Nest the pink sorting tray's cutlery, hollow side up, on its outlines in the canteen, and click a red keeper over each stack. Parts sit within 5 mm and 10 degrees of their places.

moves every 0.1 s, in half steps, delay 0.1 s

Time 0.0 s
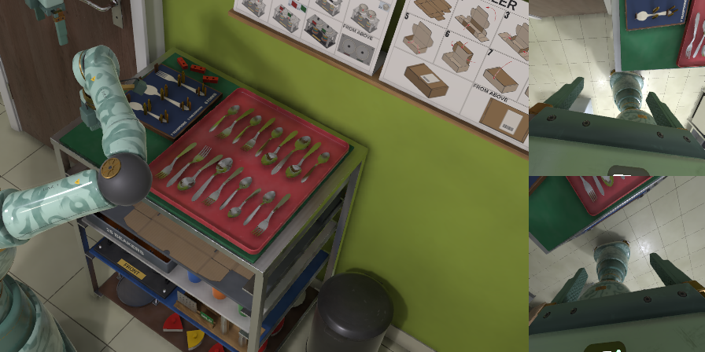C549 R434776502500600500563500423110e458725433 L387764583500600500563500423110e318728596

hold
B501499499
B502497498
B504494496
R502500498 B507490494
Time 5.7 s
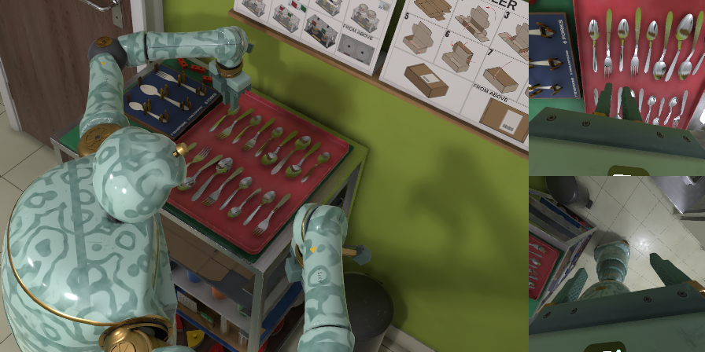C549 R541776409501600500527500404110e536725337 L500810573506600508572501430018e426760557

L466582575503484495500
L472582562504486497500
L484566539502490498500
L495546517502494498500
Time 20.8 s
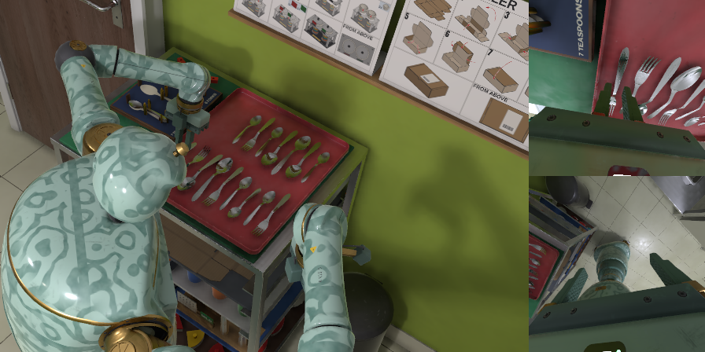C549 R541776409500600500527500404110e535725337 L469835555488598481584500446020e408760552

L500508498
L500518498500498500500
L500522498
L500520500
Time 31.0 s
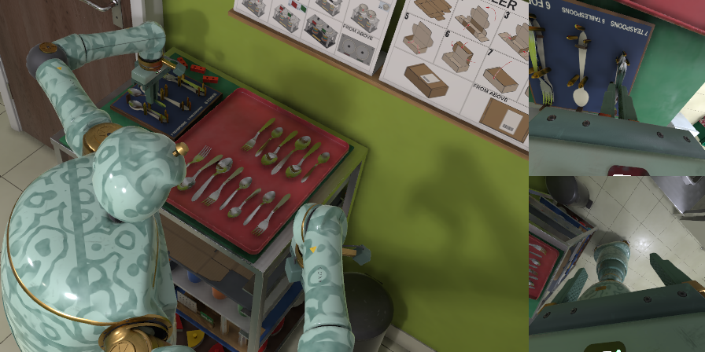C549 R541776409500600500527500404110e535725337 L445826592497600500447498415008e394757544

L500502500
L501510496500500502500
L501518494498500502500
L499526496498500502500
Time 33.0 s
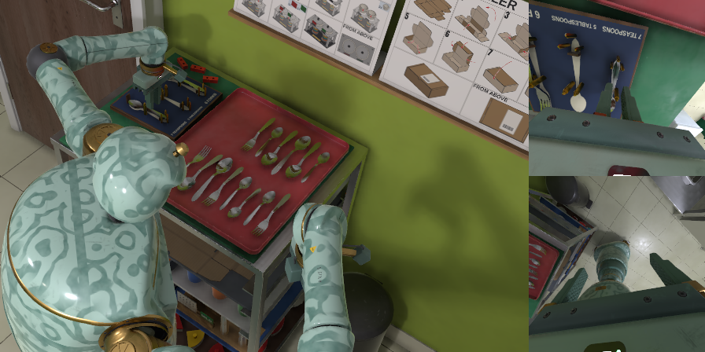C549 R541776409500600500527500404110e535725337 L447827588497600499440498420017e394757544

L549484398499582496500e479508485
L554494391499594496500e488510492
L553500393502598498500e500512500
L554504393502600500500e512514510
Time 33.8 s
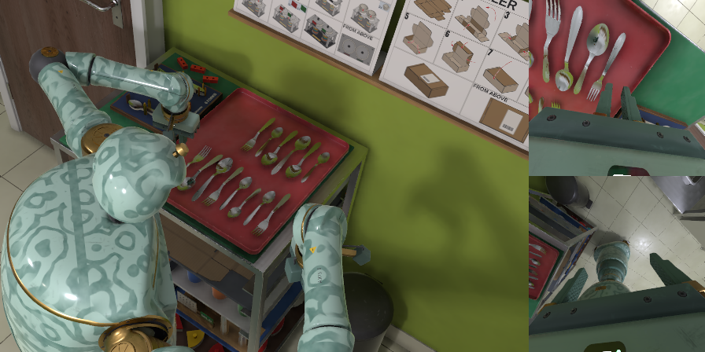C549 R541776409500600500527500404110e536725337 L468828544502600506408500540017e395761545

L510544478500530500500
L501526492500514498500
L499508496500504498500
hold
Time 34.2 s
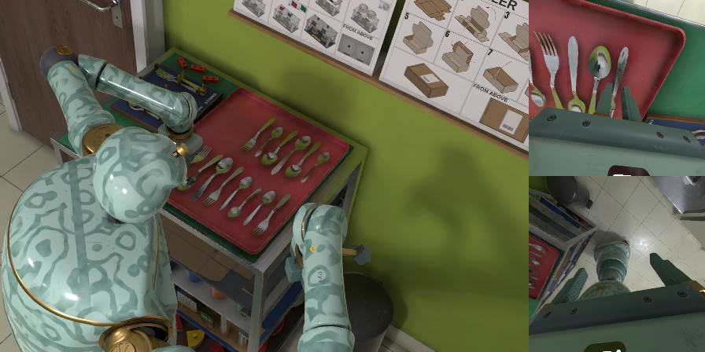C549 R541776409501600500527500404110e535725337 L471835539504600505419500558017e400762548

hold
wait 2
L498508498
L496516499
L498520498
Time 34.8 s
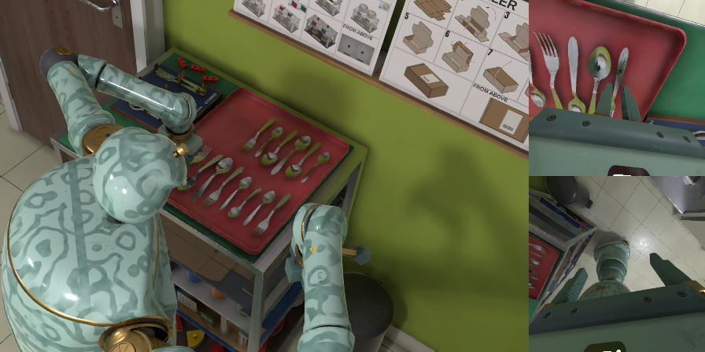C549 R541776409500600500527500404110e535725337 L471837539504600505419500558017e400762548

L498522498
L498516500
L500508500500500500496
L500504500
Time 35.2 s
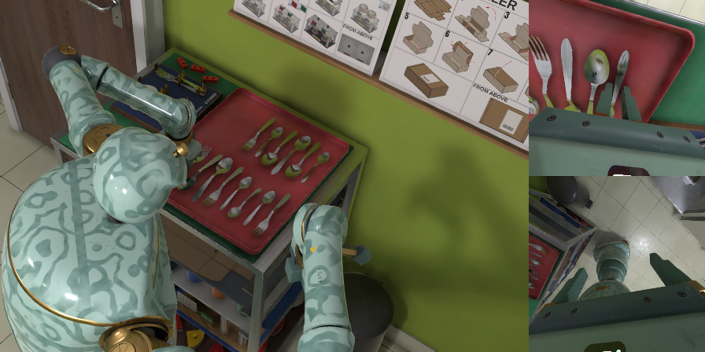C549 R541776409500600500527500404110e535725337 L470840539504600505418500558017e401762549

hold
L500500498
L500500498500500500494
hold
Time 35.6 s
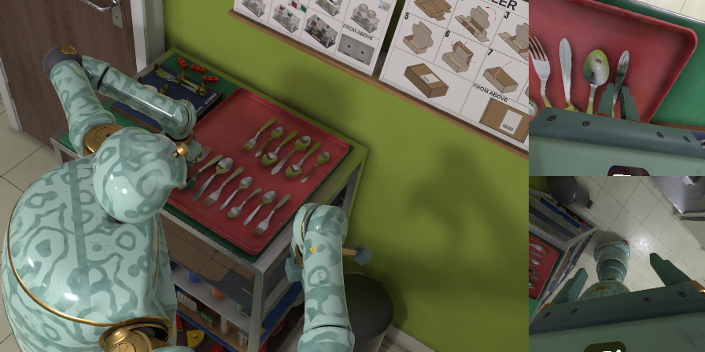C549 R541776409501600500527500404110e535725337 L471841539504600505418500558013e402762549

L500496500
L500478500e491504495
L500454502500498498496e482502489
L500430512500484498500e478496488
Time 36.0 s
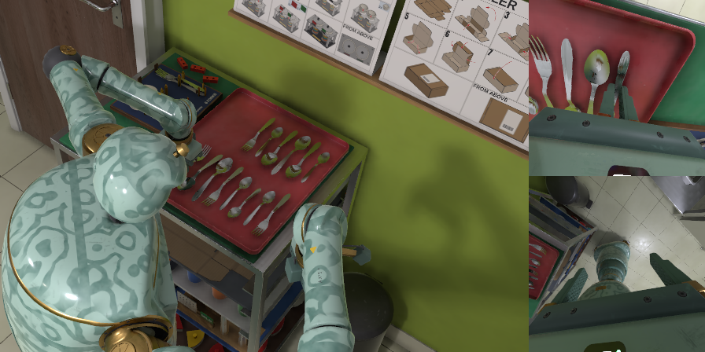C549 R541776409500600500527500404110e535725337 L471839539504600505419500558009e401762549

L498416533498468498500e475494486
L498428567496456499500e484492491
L495452598496446499500e495494497
L494478615495438497500e507496503
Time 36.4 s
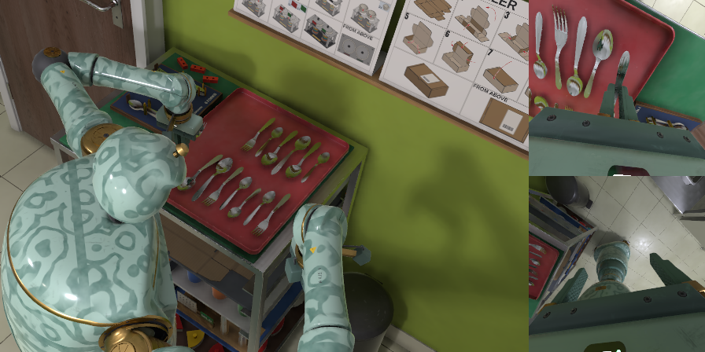C549 R541776409500600500527500404110e535725337 L470823547504600504408502539009e396761546

L495494621495432497500e516498509
L495498623496430499500e529498517
L495500623496428499500e538500522
L493500621496428499500e543502523
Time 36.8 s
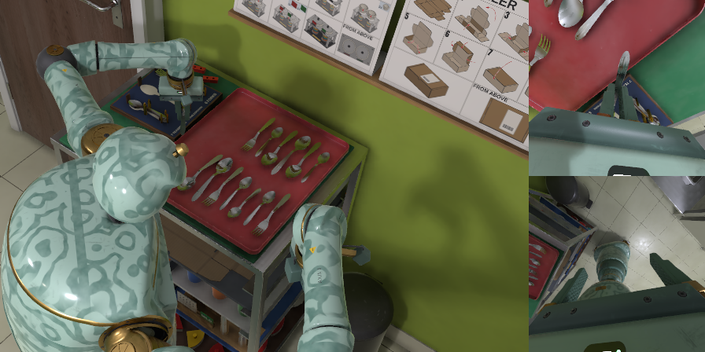C549 R541776409501600500527500404110e535725337 L469821573504600501401504490009e400760548

L493500621496428501500
L495500623498432502500
L497502620498436502500
L496504606498448500500
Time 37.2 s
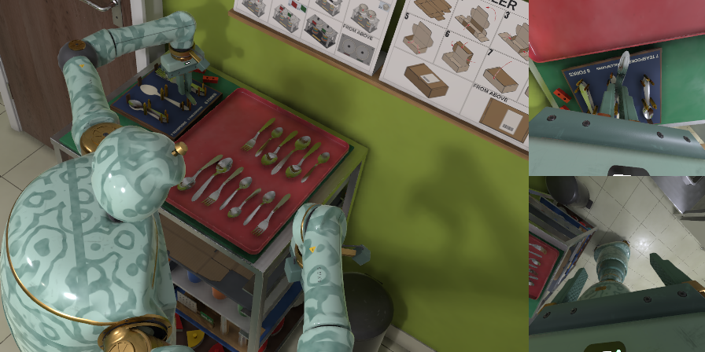C549 R541776409501600500527500404110e535725337 L468821600504600498420502441009e412760554

L496508594500460502500
L494512572500470502500
L496520547500478502500
L499518527502488502500
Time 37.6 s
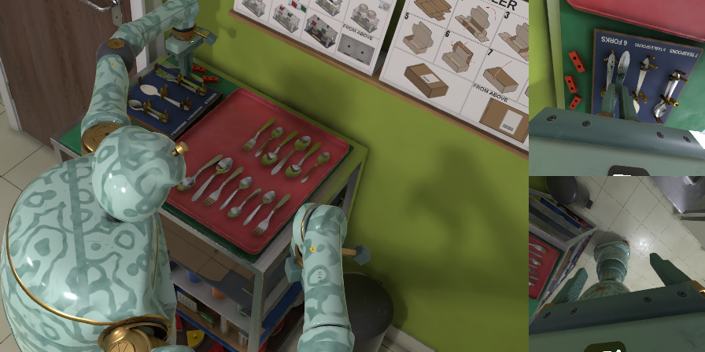C549 R541776409501600500527500404110e535725337 L467822621504600496443499418009e433762558

hold
L498500502
hold
hold
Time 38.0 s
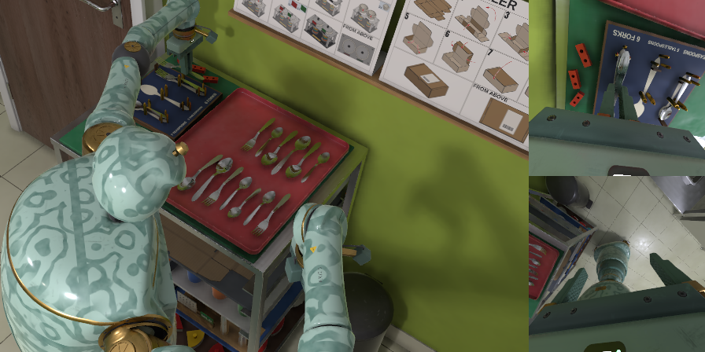C549 R541776409501600500527500404110e535725337 L467825624504600497447500415009e440764558

L500506500
L500518498498500502500
L500524498
L500526500
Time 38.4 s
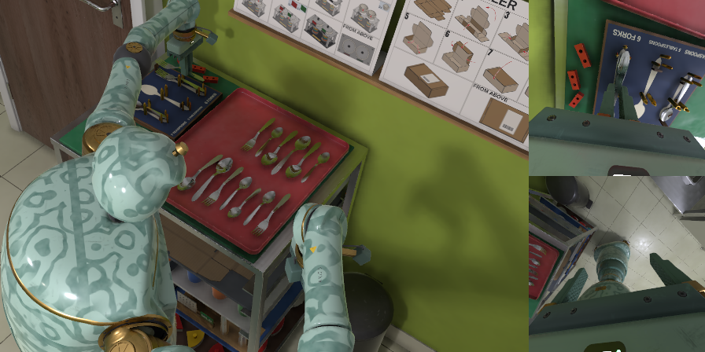C549 R541776409501600500527500404110e535725337 L467827624503600497447499415009e441764558

L498526500
L498526500
L500522498
L500514500
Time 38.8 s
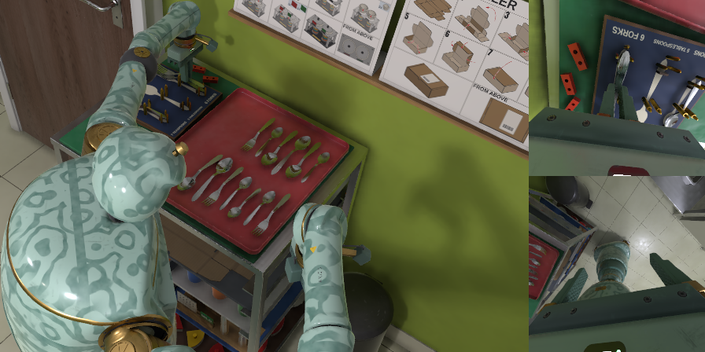C549 R541776409501600500527500404110e535725337 L467833624503600496447498415009e444767558

L500506500
L500502500500500500511
hold
hold
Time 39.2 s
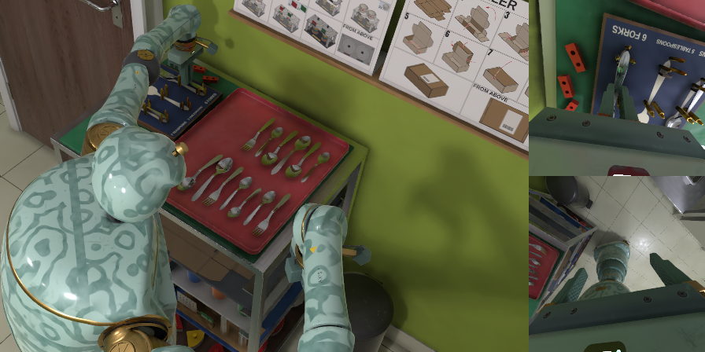C549 R541776409501600500527500404110e535725337 L467835624503600496447498415020e446769558

L500484498
L500462498
L514450485500488502500
L540448463500470502500
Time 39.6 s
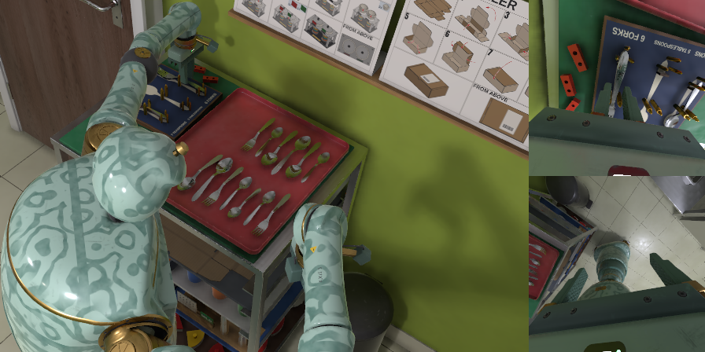C549 R541776409500600500527500404110e535725337 L467831624503600496447498415020e443767558

L550460437498458502500
L546480413499452504500
L548494400499444504500
L559498398499432504500
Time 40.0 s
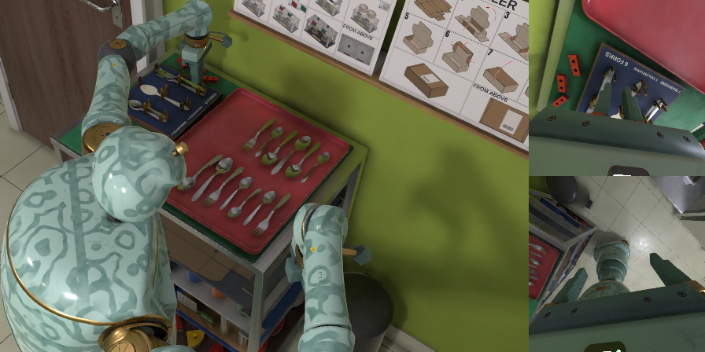C549 R541776409500600500527500404110e535725337 L477823611501600497474497404020e430762558

L576500401499422504500
L590500413497416507500
L600502420497414507500
L604506423499418506500
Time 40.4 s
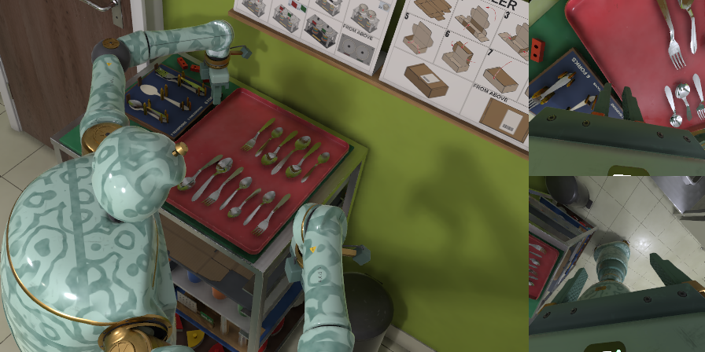C549 R541776409500600500527500404110e535725337 L493823590499600497530497405020e430762558

L598520434501426504500e579500500
L587544452501436504500
L569552478501452504500
L543548501500470502500
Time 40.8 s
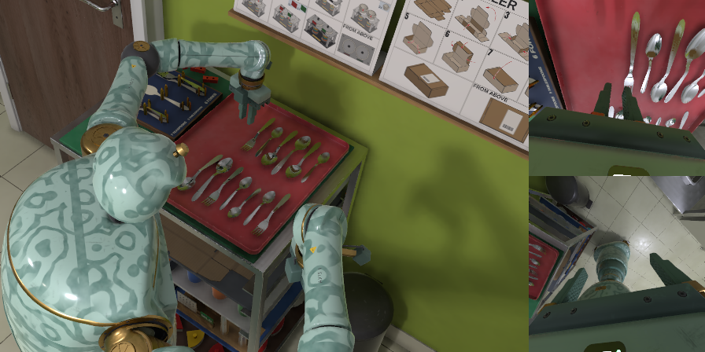C549 R541776409501600500527500404110e535725337 L514828576497600495577499436020e448763558

L518532511500486500500
L503514508
L498502502502498498500
L498500500
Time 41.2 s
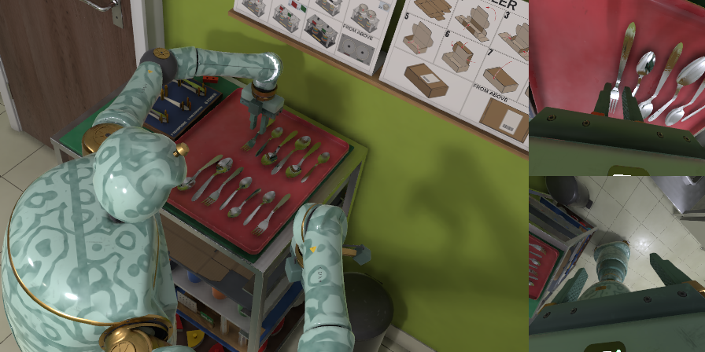C549 R541776409501600500527500404110e535725337 L521835577496600495585500447020e456765556

hold
L503502508
L512508522
L520514533
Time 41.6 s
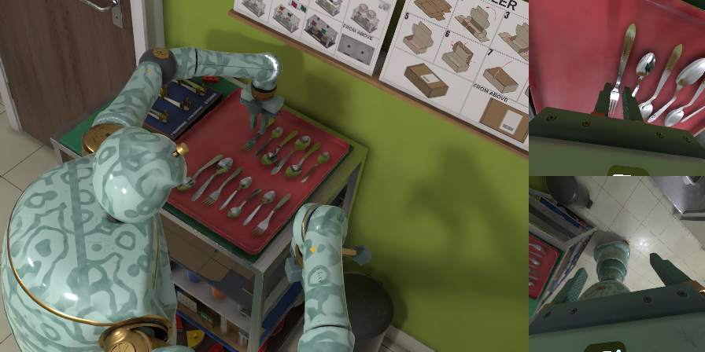C549 R541776409501600500527500404110e535725337 L521835578497600495585500448020e456766556

L525516536
L519514529
L509512515500500500500
L501510504
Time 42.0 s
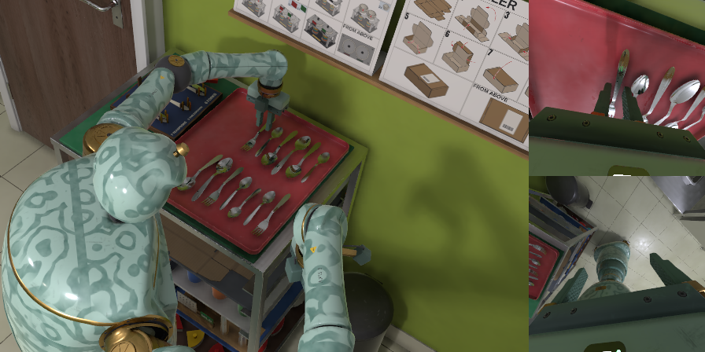C549 R541776409500600500527500404110e535725337 L526839585497600495585500448020e465768554

L500508498
L500506498
hold
L498500500500500500487
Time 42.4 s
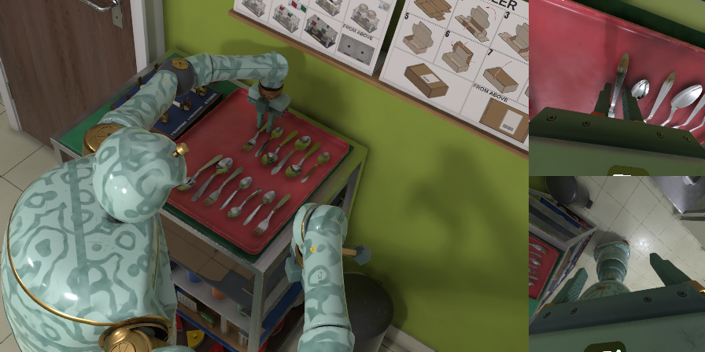C549 R541776409501600500527500404110e535725337 L526841585497600495585500448020e467770553

hold
hold
hold
L495494495500500500496
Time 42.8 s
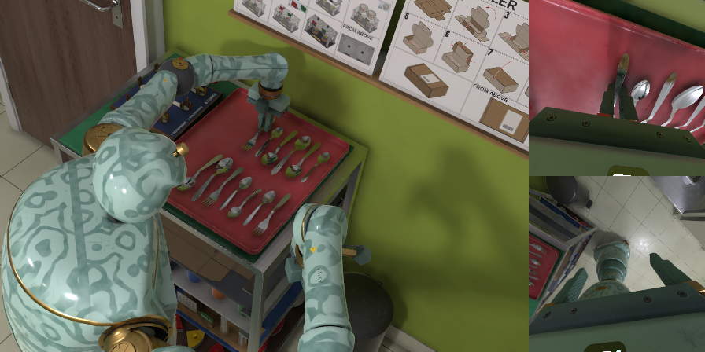C549 R541776409500600500527500404110e535725337 L526841585497600495585500448010e467770553

L486484480
L478472465500502498500
L468462457500504498500
L461448460500514498500
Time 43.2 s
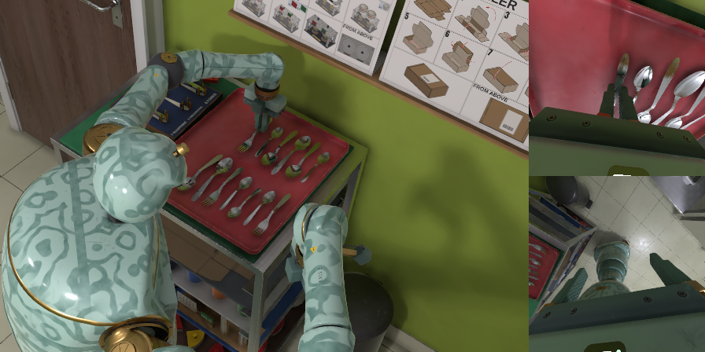C549 R541776409500600500527500404110e535725337 L522837580498600495585500447010e460767555

L447428477498530498500
L434424505498548498500
L418446541499562496500
L408472565499572494500
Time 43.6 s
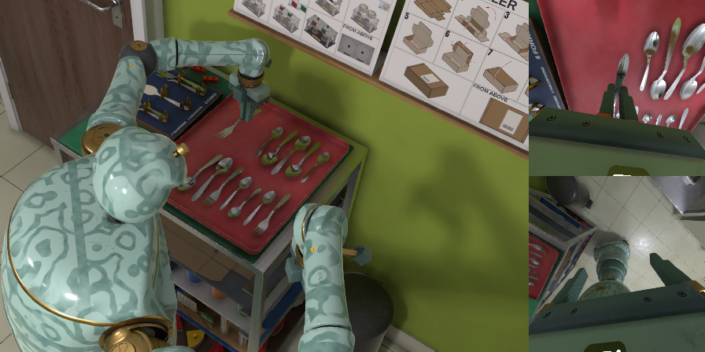C549 R541776409500600500527500404110e535725337 L507822580499600496562498421010e439762558

L404490576499580494500
L406496579501582496500
L410498579503582495500
L424498586505576495500
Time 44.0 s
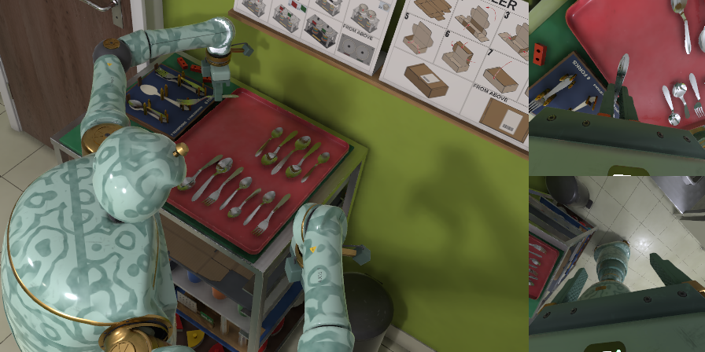C549 R541776409500600500527500404110e535725337 L489821595501600497513496401010e429762558

L444500601503566495500
L455504603504558497500
L448508588506552497500
L444512565506542497500
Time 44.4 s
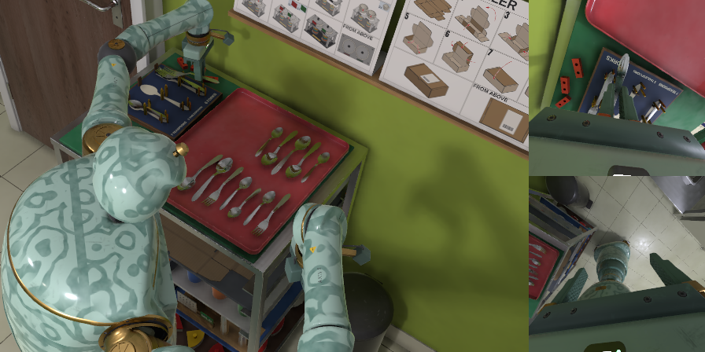C549 R541776409501600500527500404110e535725337 L476821616504600498464499407010e431762558

L456516540504528497500
L475516521502516500500
L493508507
L500502500502502502500
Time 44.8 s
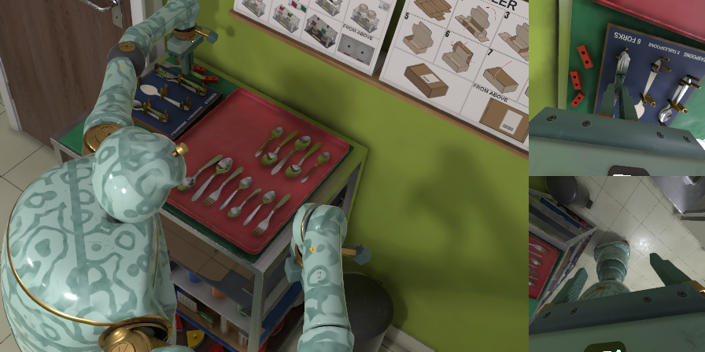C549 R541776409501600500527500404110e535725337 L468825624505600499448502415010e437764558

hold
hold
hold
L500510498
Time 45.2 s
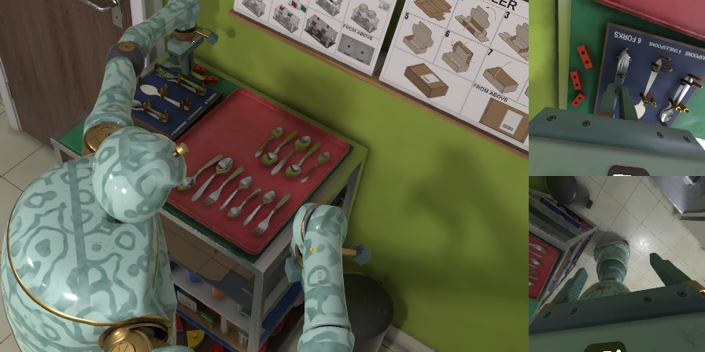C549 R541776409501600500527500404110e535725337 L468825624504600500447502415010e436764558

L499522496500498498500
L499524496
L498524498500500500500
L498524500
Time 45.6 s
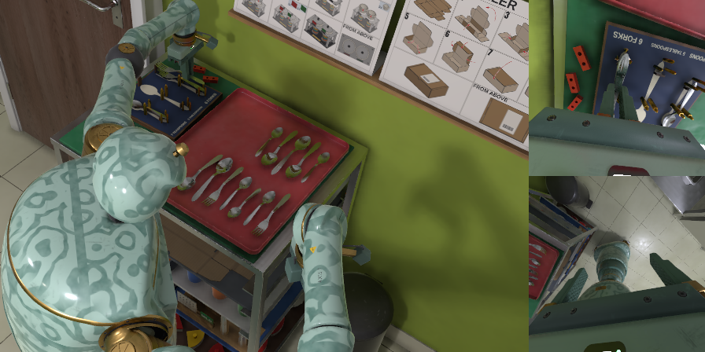C549 R541776409501600500527500404110e535725337 L468829624505600499448502415010e436765558

L500522500
L502516500
L500508500
L498504498
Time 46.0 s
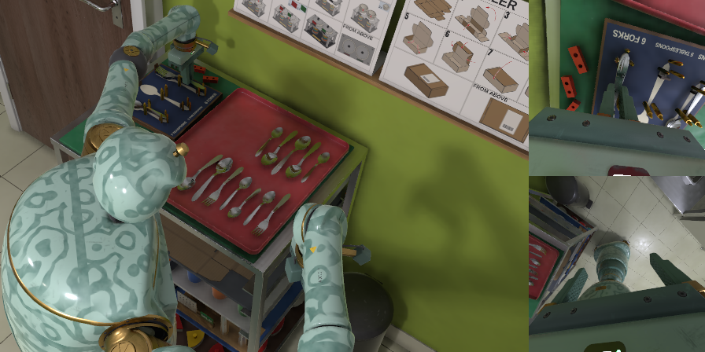C549 R541776409500600500527500404110e535725337 L468834624505600499448502415010e438767558

L498502498500500500510
L500502500500500500509
L500496500
L500474500
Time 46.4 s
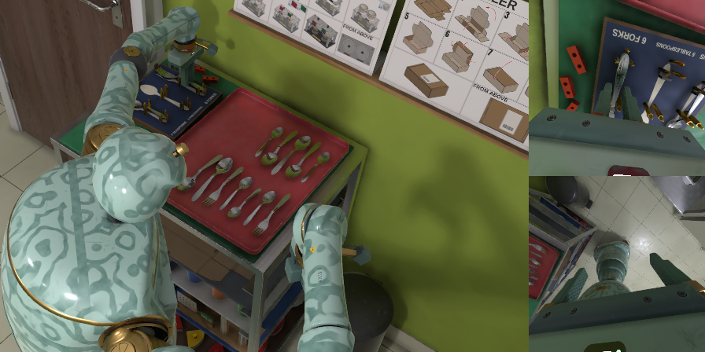C549 R541776409500600500527500404110e535725337 L468835624505600499448502415019e438767558

L501454494500496500500
L508452464498484502500
L515456432496470503500
L522468405495456505500
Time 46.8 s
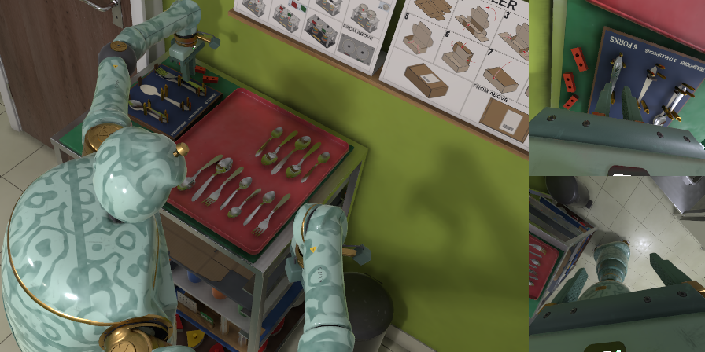C549 R541776409500600500527500404110e535725337 L470826618504600499455501411019e431764558

L527484386495446505500
L531496375495436507500
L530500371493430509500
L530500369493426509500
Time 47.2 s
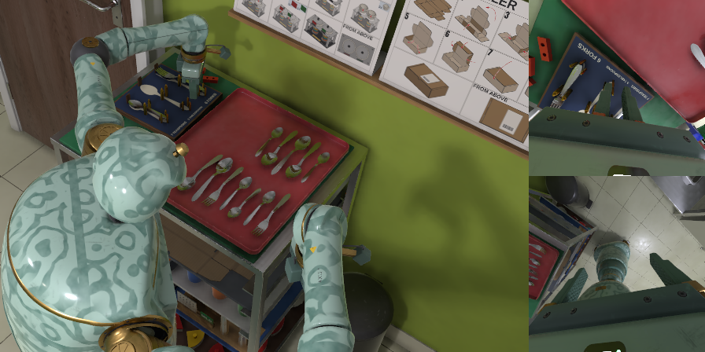C549 R541776409500600500527500404110e536725337 L476823593500600497497497400019e416759555

L530500369493424509500e489500498
L530500371495426509500
L532502371496430511500
L530520379496438511500
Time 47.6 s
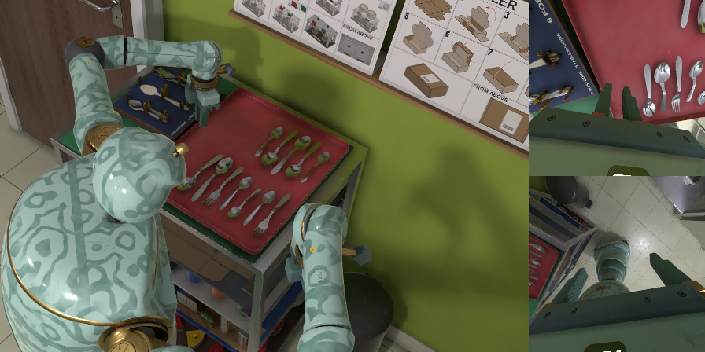C549 R541776409500600500527500404110e535725337 L482823565496600493551496414019e414759554

L526544394497448509500
L518552426497462507500
L508550464499476504500
L502534487498488500500
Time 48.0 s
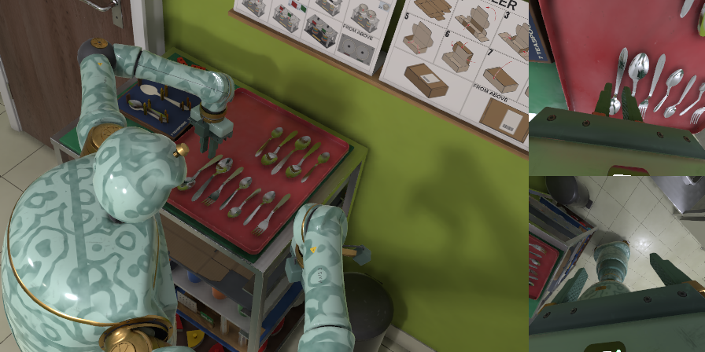C549 R541776409500600500527500404110e535725337 L487831546492599490577500437019e420761556

hold
hold
L500498498500500500500
hold
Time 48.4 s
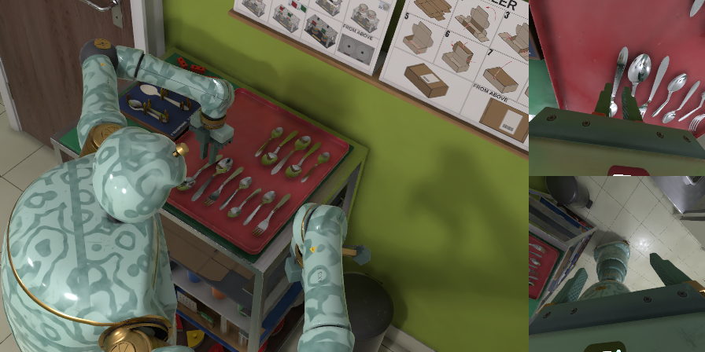C549 R541776409501600500527500404110e535725337 L487834545493599489580499439019e421761556

L498504500
L496514499500500502500
L496522499
L498524500
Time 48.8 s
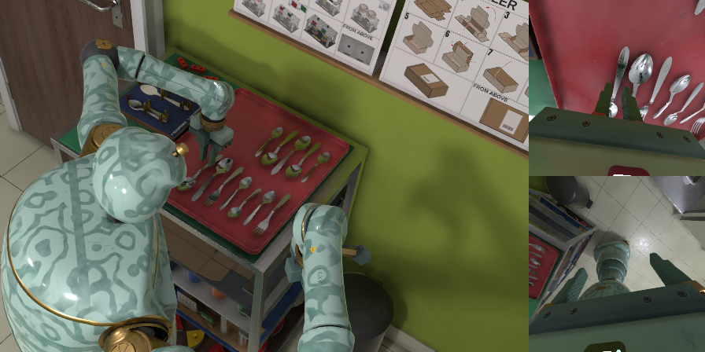C549 R541776409501600500527500404110e535725337 L487836544492599489580500439019e422762557

L498520500
L500514500
L500508498
hold
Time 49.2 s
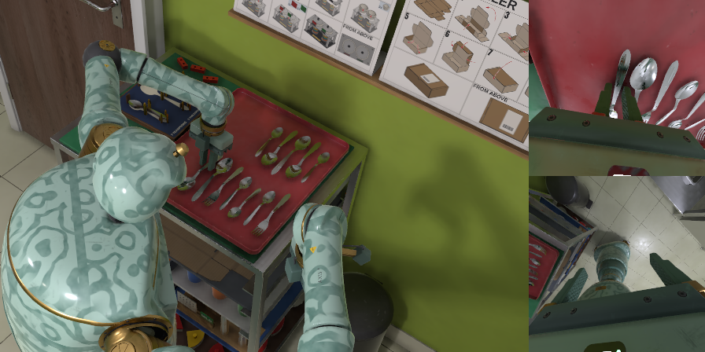C549 R541776409501600500527500404110e535725337 L487841545492599489580500439019e423763557

L500500500500500500489
hold
L500500500500500500496
hold
L500494500500500500496
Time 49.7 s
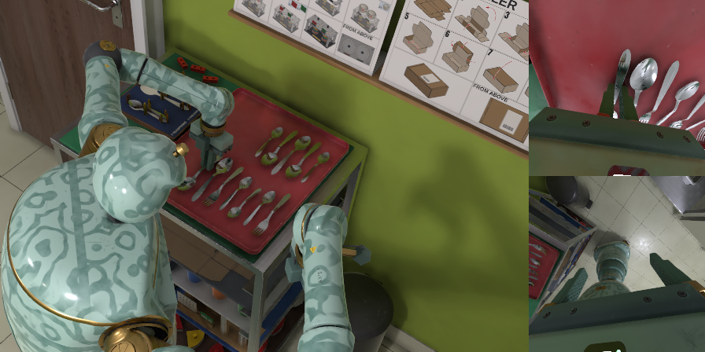C549 R541776409501600500527500404110e535725337 L487841545492599489580500439010e423763557

L500476500
L498452502500506500500
L494426511500520498500
L485416531499534496500
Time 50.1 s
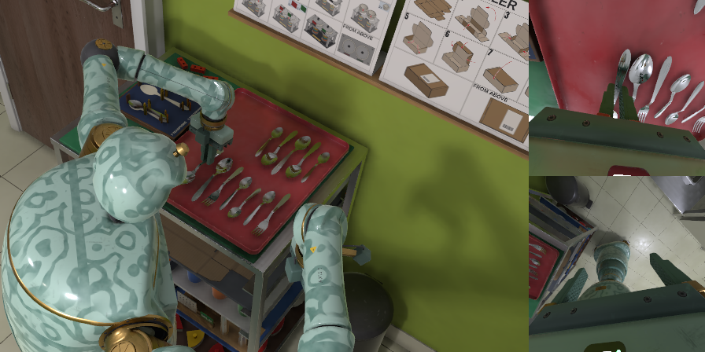C549 R541776409500600500527500404110e535725337 L486833545492599490577500436010e422762557

L468430562501550494500
L457454589501562494500e453490486
L451476604501570494500e457498485
L448494609501574494500e463498486
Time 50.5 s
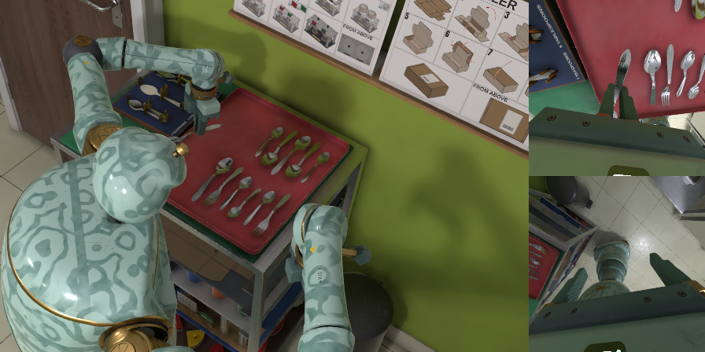C549 R541776409500600500527500404110e535725337 L479820560494600493545497411010e413758554

L446500609503574493500e472502489
L446500609505574495500
L446500609506574497500
L448502609506568497500
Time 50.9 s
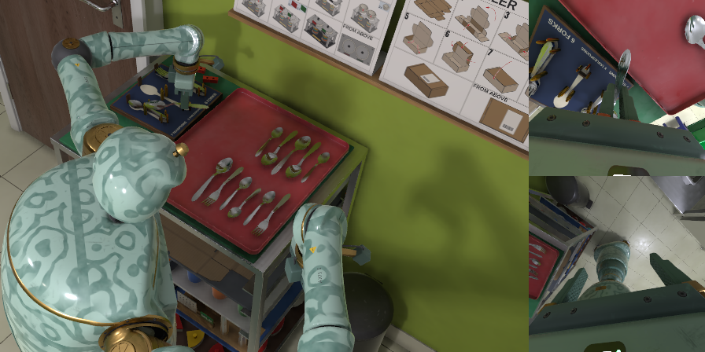C549 R541776409501600500527500404110e535725337 L468820584497600498490498401010e407758551

L451506602506558497500
L458510586506546499500
L472516560504530501500
L483520533502516502500
